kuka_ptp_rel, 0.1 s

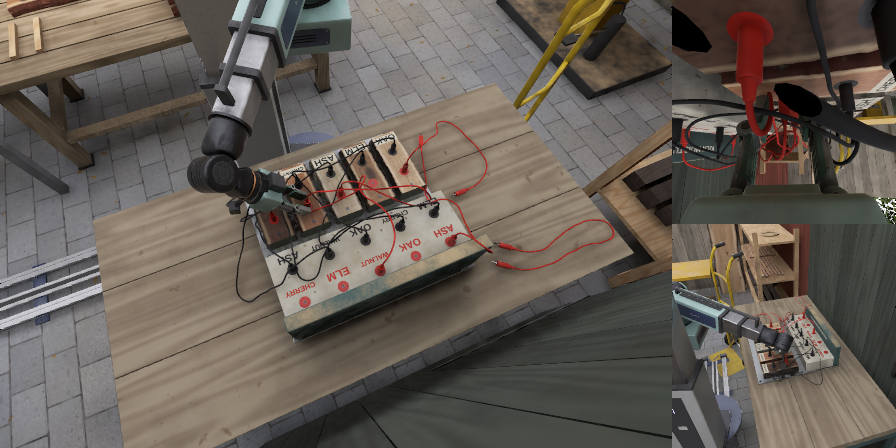R joints 112 79 67 67 35 -98 -118, -24 -527 899, 64 6 -77, -9 100 0, 29. Torso joints 696. Base. Camera 14 -905 1606, 5 41 -91, 99 -13 -1

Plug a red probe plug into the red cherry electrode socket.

PTP_REL {A1 -0.32, A2 2.11, A3 -1.7, A4 -1.7, A5 -2.42, A6 -0.60, A7 0.57}
